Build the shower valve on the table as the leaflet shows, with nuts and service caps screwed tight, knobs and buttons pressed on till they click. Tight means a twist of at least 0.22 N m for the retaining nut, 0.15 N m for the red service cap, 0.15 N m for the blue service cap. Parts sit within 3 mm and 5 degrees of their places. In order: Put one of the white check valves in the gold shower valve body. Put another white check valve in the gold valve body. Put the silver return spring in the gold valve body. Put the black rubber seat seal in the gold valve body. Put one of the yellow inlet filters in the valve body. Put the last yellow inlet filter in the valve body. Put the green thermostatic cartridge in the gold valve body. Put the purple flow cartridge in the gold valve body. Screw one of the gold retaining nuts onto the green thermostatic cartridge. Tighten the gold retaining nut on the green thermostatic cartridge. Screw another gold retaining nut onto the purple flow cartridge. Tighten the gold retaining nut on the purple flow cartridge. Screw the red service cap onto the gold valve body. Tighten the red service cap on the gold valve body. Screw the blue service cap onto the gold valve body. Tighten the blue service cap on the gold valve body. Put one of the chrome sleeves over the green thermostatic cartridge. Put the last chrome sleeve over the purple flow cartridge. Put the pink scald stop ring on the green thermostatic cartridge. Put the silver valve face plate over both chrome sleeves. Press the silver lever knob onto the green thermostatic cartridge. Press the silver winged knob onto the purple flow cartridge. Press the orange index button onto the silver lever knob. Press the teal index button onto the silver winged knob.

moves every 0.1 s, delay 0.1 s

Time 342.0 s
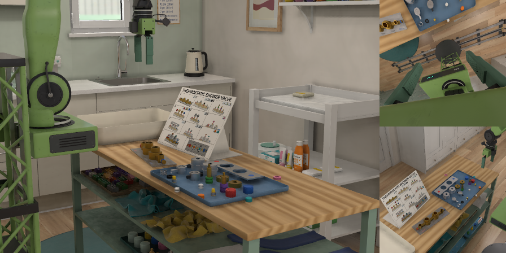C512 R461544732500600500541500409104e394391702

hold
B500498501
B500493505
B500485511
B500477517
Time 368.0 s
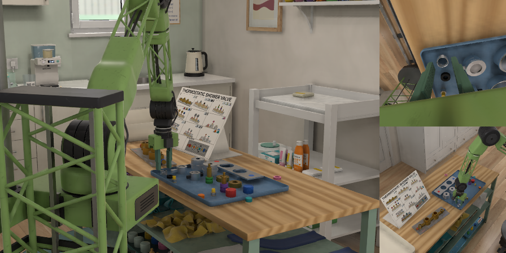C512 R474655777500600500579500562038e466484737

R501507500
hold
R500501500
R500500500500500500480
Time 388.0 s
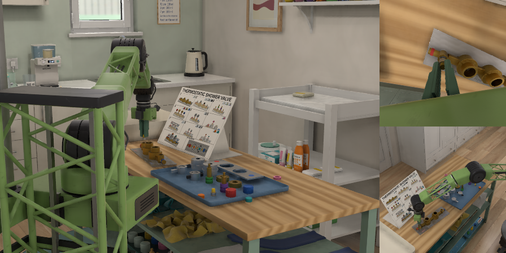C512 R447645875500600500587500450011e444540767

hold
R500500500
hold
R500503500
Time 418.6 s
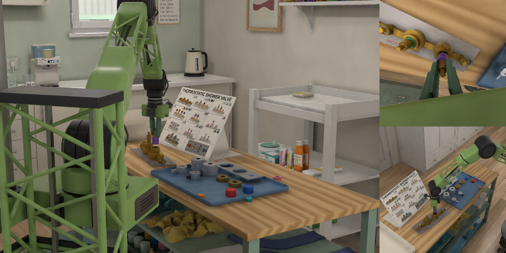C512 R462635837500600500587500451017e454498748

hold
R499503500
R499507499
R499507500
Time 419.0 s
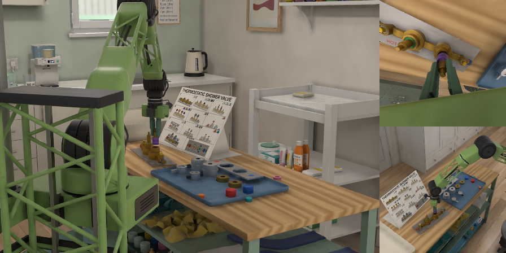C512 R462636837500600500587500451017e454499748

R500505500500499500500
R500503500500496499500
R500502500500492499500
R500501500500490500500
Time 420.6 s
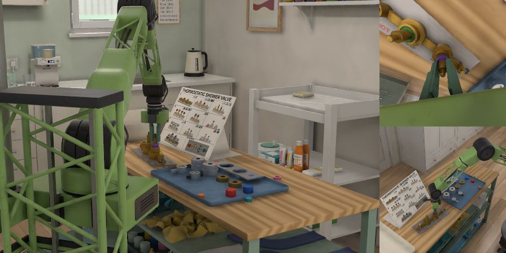C512 R462643837500600500597500475017e454503751

R500507500
R500505500500500500510
R500502500500500500506
hold
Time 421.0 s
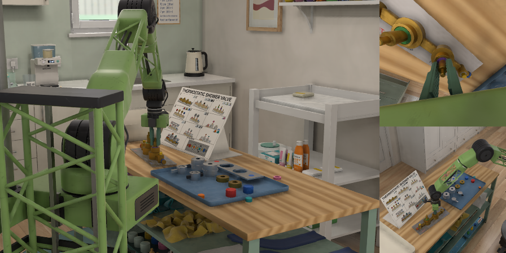C512 R462646836500600500597500475021e454504752

hold
hold
hold
R500488500
R500474500500499500500
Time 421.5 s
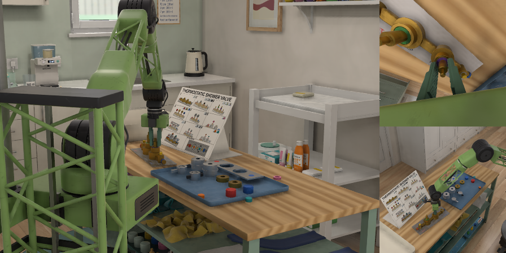C512 R462644837500600500597500475023e454503751

R502457497500496500500
R506451492500493500504
R517455480500491500500
R528467467500488500524
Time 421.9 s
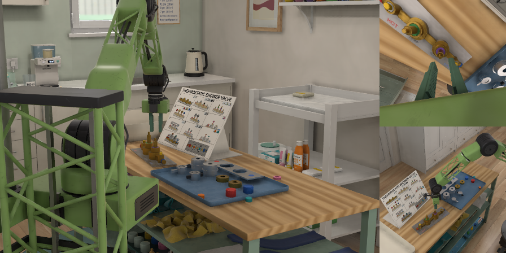C512 R465625832500600500599500484027e455490743

R535486459500486500500
R537500455499485500524
R538509454499485500500
R539511454499485500500
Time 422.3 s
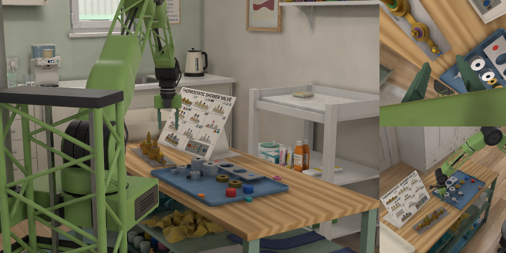C512 R481623814500600501600500506058e465478733

R538511454499484500500
R538512455499483500500
R538512455500483500500
R537512455500484500500
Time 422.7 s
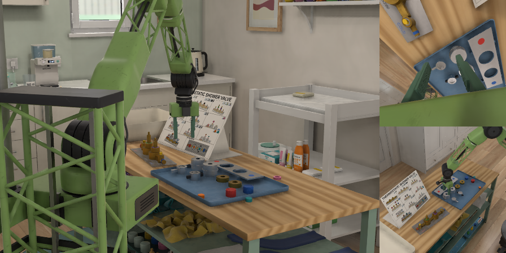C512 R498628794500600501595500530058e478474726

R538513455499484500500
R538513454499484500500
R538513454500485500500
R537513456500486499500
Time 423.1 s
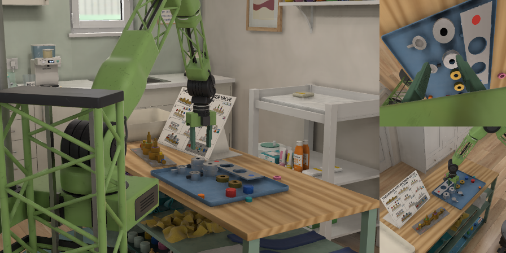C512 R514634774499600500585500552058e491472719

R536516458500486499500
R532520461499487500500
R525524470499490500500
R517526480500493500500
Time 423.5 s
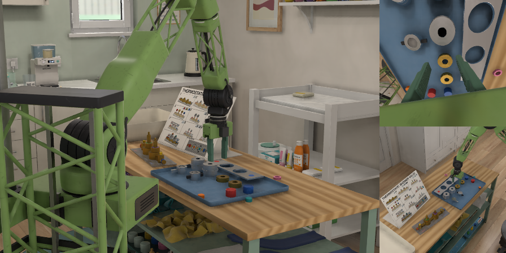C512 R528642758500600500574500567058e504475715

R509524489500496499500
R504518496500498499500
R500510500
hold
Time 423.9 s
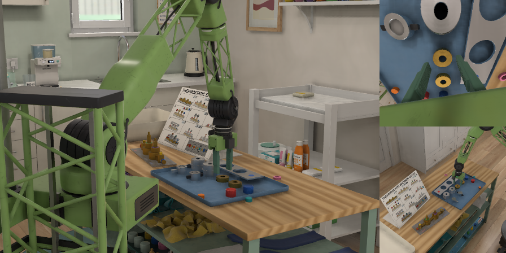C512 R531650756500600500571500570058e509480718

hold
R499499500
hold
hold
R500507500
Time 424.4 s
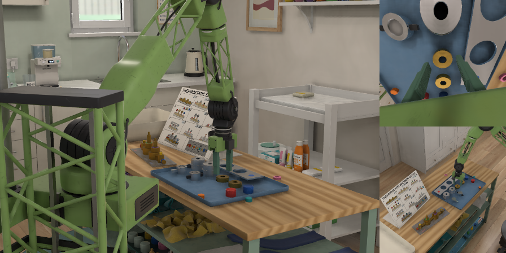C512 R531650756500600500571499570058e508480718

R500514500
R500516500
R499513500
R499510500
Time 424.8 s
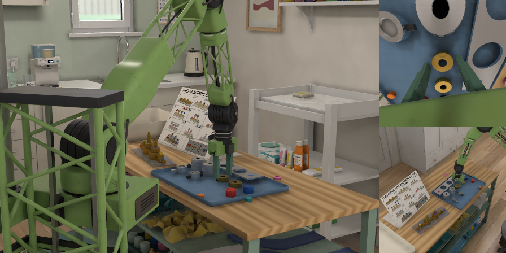C512 R531656756500600500571500570058e510485721

R500507500
hold
hold
R500500500500500500479
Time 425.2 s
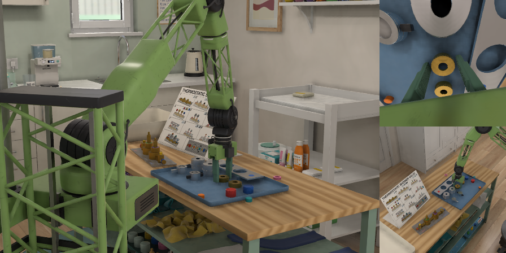C512 R530658756500600500571500570058e511486722

hold
hold
hold
hold
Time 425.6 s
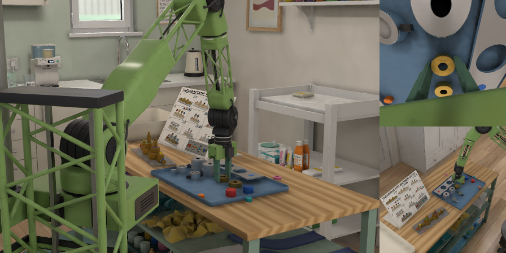C512 R530658756500600500571500570047e511486722

hold
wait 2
R500488500500498500500
R499473502500495500500
R493458508500490500500
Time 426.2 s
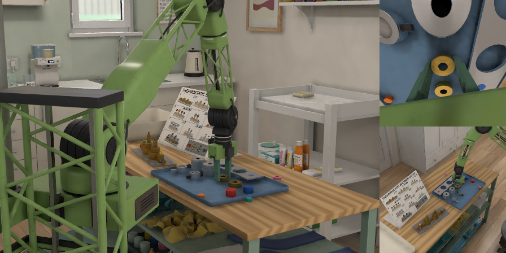C512 R531655756500600500570500572047e509482719

R487453517500485500500
R479457529499482500500
R472466538500480500500
R466479545500478500500
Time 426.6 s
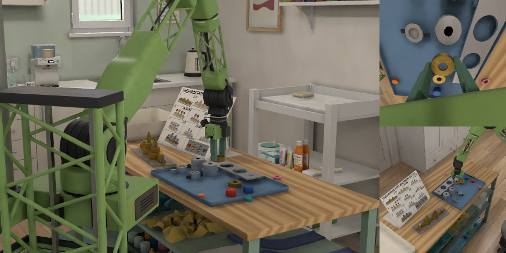C512 R523636765500600500552500586047e496471716

R464486547500477500500
R464491549500476501500
R464493549500476501500
R464492548500475500500
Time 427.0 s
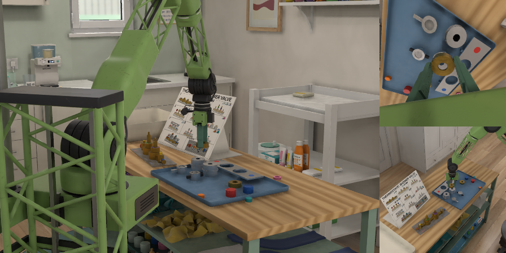C512 R508630785500600499519501598047e483473724

R463492549501475500500
R464493549501475500500
R464493549500475500500
R464492548500474500500
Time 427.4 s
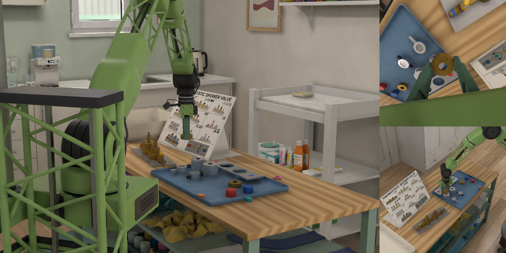C512 R492627806500600500481500598047e471479732

R463492548501475500500
R464492549501476500500
R464493549500476500500
R464493549500477501500
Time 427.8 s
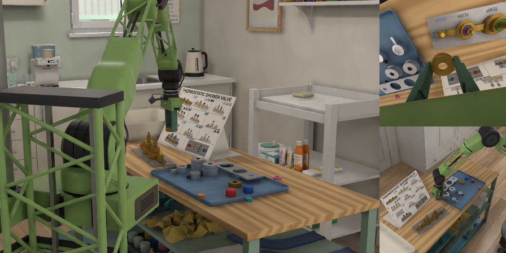C512 R476623827501600500446501584047e460488741

R464494548501478501500
R465497547501480500500
R466503544501482500500
R473512536501485500500
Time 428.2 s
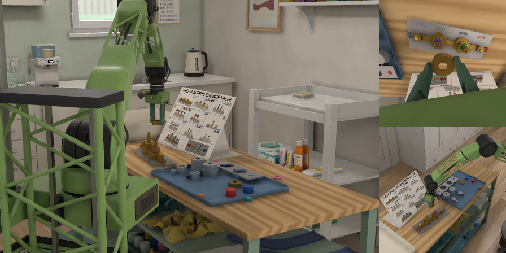C512 R460621848500600500422501563047e451501750

R481519526501488500500
R491521514500493500500
R497518504500497500500
R500509500
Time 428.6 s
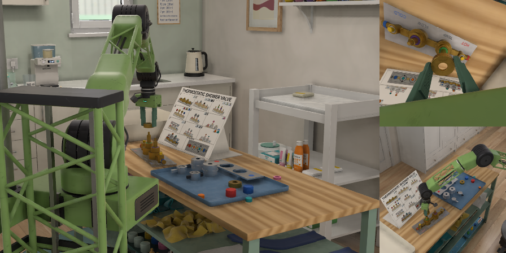C512 R453629857500600499413501550047e448512756

R500503500
hold
hold
R500506499
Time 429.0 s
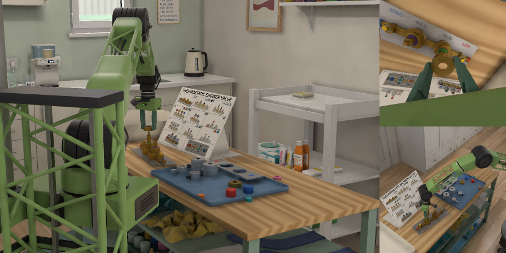C512 R453631857500600500413500550047e448512756

R499513498
R499517499
R500514500
R500511500
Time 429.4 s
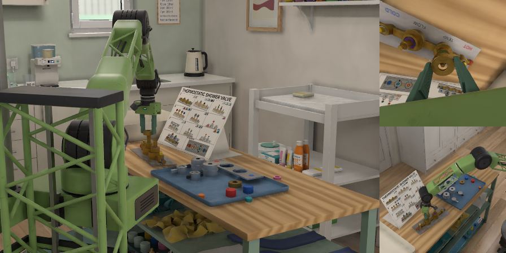C512 R453637857500600500413500550047e448515757

R500509500500499500500
R500505500500495500500
R500503500500492500500
R500501500500490500500
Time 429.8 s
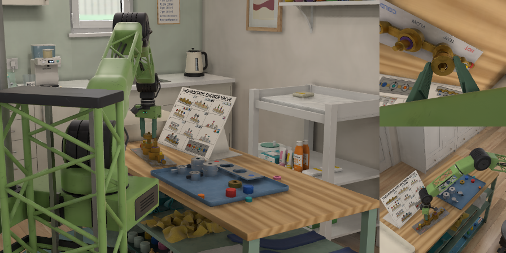C512 R453640857500600500410500544047e448517758

R500501500500490500500
R500501500500490500500
R500501500500490500500
R500502500500492500500
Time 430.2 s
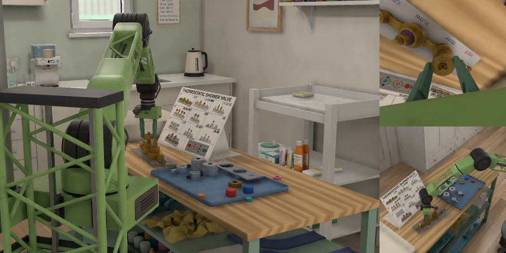C512 R453640857500600500405501530047e448517758

R500502500500495500500
hold
hold
hold
R500504500
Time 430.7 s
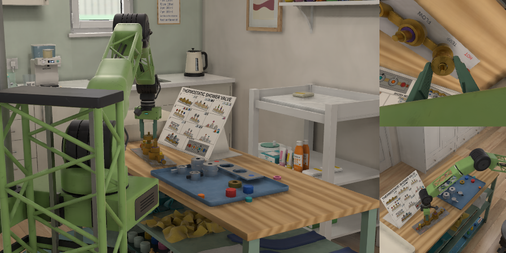C512 R453641857500600500403501525047e448517758

R500509500
R500511500
R500507500
R500504500501504500500
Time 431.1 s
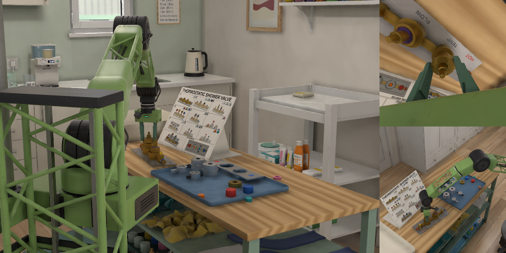C512 R453645857500600500403501526047e448520759

R500503500500508500500
R500502500500510500500
R500502500500510500500
R500501500500510500500
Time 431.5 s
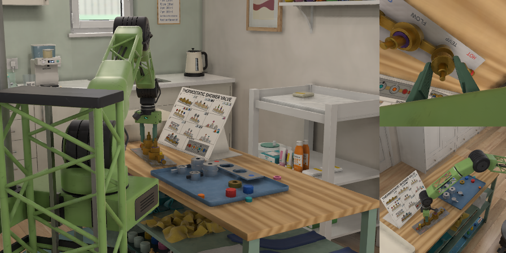C512 R453646857500600500408500538047e448520760

R500502500500510500500
R500503500500508500500
R500504500500508500500
R500503500500519500500
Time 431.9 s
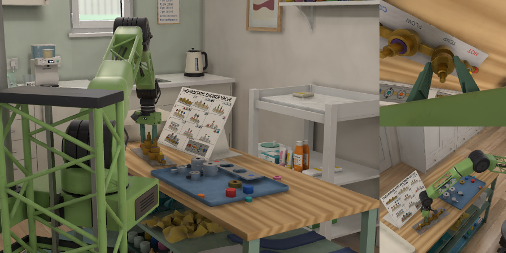C512 R453647857500600500414500550047e448521760

R500501500500533500500
R500501500500540500500
R500501500500542500500
R500501500500542500500
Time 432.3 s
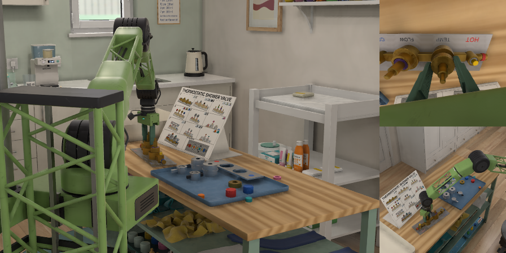C512 R453647857500600500453500588047e448521760

R500501500500542500500
R500501500500541500500
R501501499500541500500
R501501499500542500500
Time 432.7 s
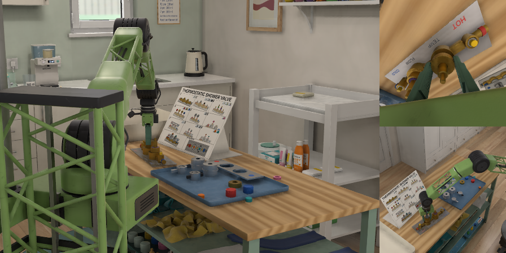C512 R453647857500600500513500599047e448521760

R501501499500542500500
R500501499500541500500
R500501499500541500500
R501501499500542500500
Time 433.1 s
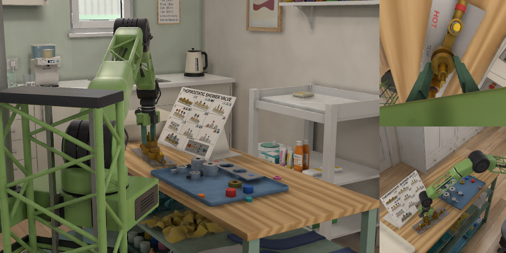C512 R453647857500600500569500572047e448521760

R501501498500542500500
R501501498500542500500
R500501498500542500500
R500501498500541500500
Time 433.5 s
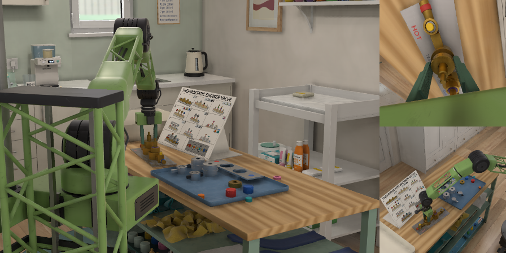C512 R453647857500600500598500518047e448521760

R500501498500541500500
R500501498500542500500
R500501498499542500500
R500501498499541500500
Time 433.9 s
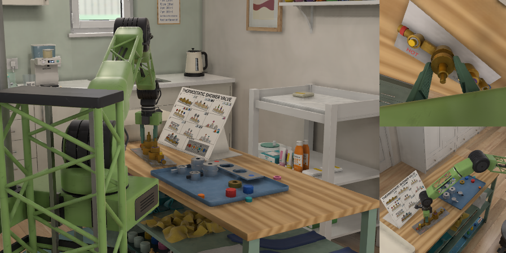C512 R453647857500600501590500457047e448521760

R499501498499541500500
R499501498499542500500
R499501498500542500500
R499501498500541500500
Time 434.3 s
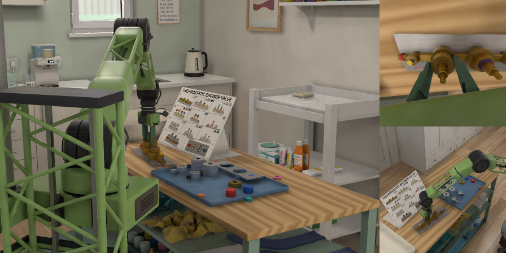C512 R453647857500600501547500412047e448521760

R499501498500541501500
R499501498500541501500
R499501499500542501500
R499501499500542501500
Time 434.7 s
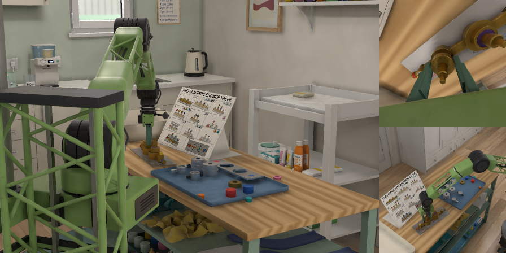C512 R453647857501600500487500401047e448521760

R499501499500541501500
R499501499500541501500
R499501499500542500500
R499501500500542500500
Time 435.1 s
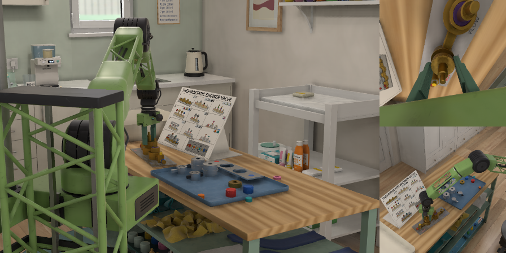C512 R453647857500600500431500427047e448521760

R499501500500541500500
R499501500500541500500
R499500500500539500500
R499500500500524500500
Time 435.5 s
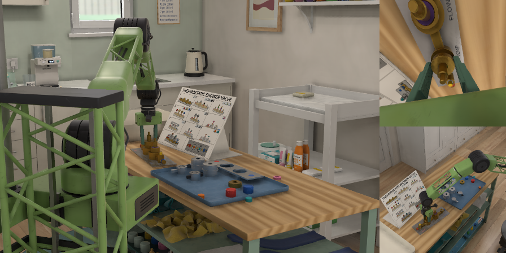C512 R453647857500600500402500480047e448521760

R499500500500509500500
hold
hold
R500501500500499500510
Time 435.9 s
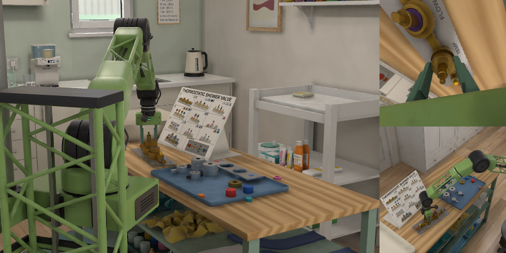C512 R453647857500600500401500488047e448521760

R500501500500499500507
hold
hold
R500499500500497500500
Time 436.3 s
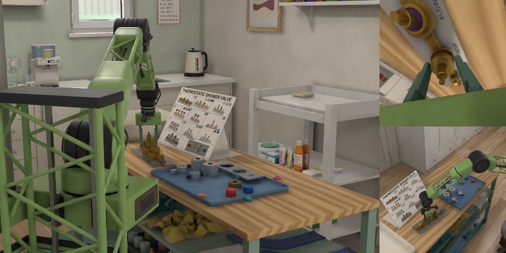C512 R453647857500600500401500487054e448521760

R500499500500483500500
R500500500500468500500
R500500500500461500500
R500500500500460500500
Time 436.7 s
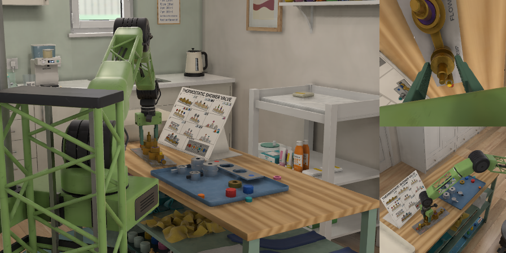C512 R453647857500600500414500449054e448521760

R500500500500460500500
R500500500500460500500
R500500500500460500500
R500500500500460500500
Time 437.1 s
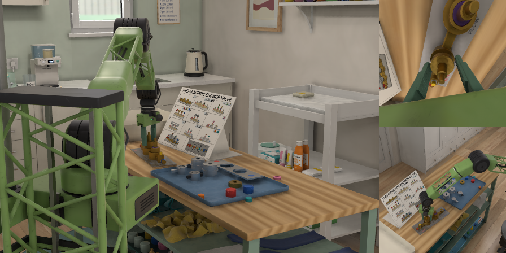C512 R453647857500600500458500409054e448521760

R500500500500460500500
R500500500500459500500
R500500500500459500500
R500500500500460500500
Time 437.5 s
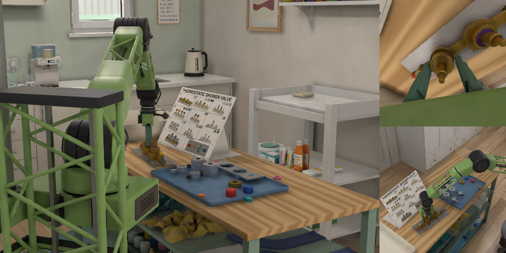C512 R453647857500600500518500402054e448521760

R500500500500460500500
R500500500500460500500
R500501500499460500500
R500500500499460500500
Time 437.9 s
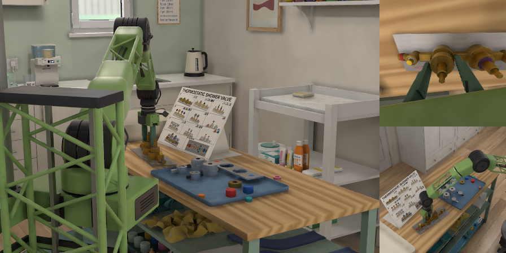C512 R453647857500600500570500429054e448521760

R500500500500460500500
R500499500500460500500
R500500500500459500500
R500501500500459500500
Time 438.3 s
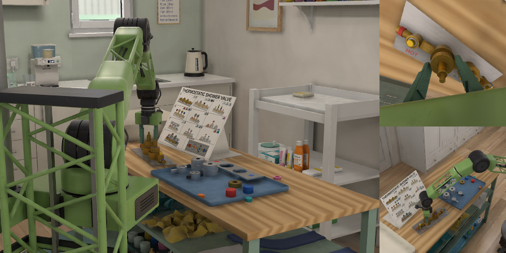C512 R453647857500600500598500482054e448521760

R500500500500460500500
R500500500500460500500
R500500500500460500500
R500500500500460500500
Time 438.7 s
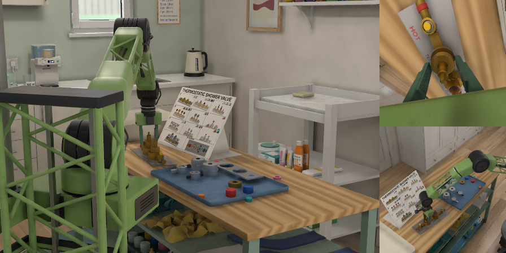C512 R453647857500600500591500542054e448521760

R500500500500460500500
R500500500500460500500
R500500500500459500500
R500500500500459500500
